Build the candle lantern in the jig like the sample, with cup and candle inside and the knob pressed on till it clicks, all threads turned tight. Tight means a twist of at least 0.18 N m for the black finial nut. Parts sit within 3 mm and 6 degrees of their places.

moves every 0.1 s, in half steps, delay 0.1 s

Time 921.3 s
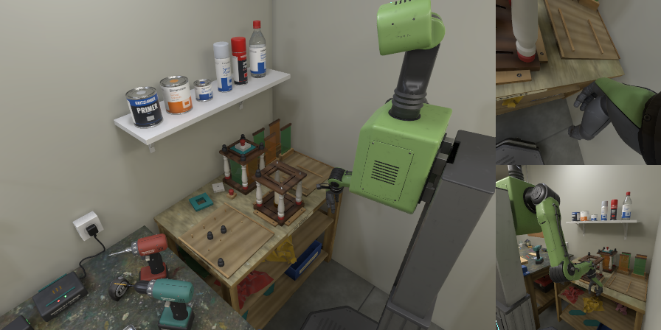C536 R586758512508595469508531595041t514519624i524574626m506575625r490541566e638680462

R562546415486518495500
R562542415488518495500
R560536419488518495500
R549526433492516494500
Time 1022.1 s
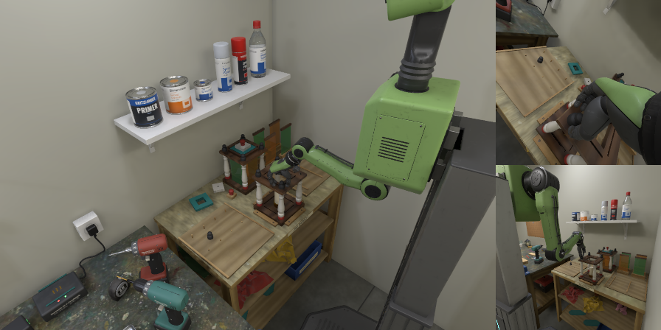C536 R522706501517598512406512531041t515519624i524574625m506575625r490540566e596670453

R496490492517432471500
R498492494515430473500
R500494492513430473500
R502494492513430475500
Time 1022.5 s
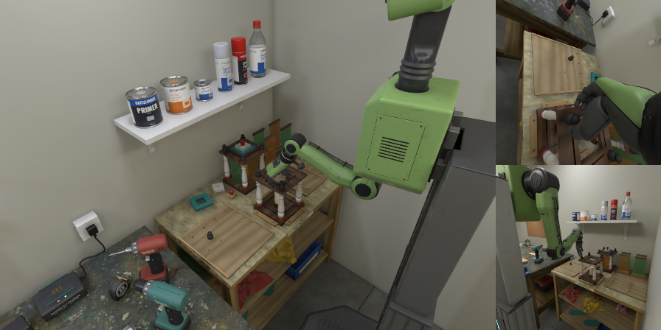C536 R521703501525591534406531486041t515519624i524574625m506575625r490540566e589669454

R502496494511428477500
R504498494511428477500
R506500494509428480500
R508500496509428482500
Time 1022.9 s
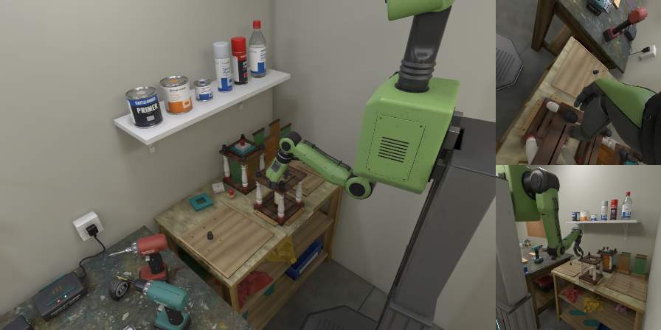C536 R522702500519584551427547450041t515519624i524574625m506575625r490540566e586669453

R508502498507428482500
R508504498507426482500
R510504500505426484500
R510506502503426484500
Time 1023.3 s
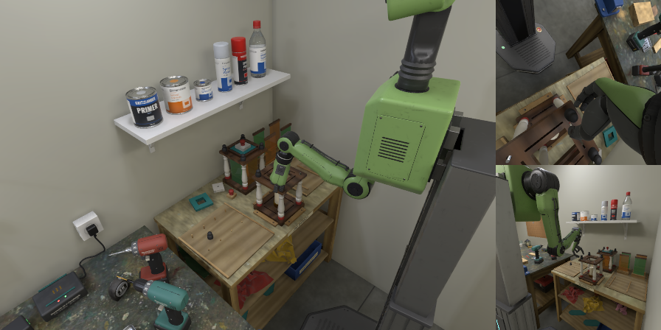C536 R523703500499580561468557424041t515519624i524574625m506575625r490540566e584668453

R510506505503426484500
R508508508501426486500
R506510508499426486500
R504510506499432488500
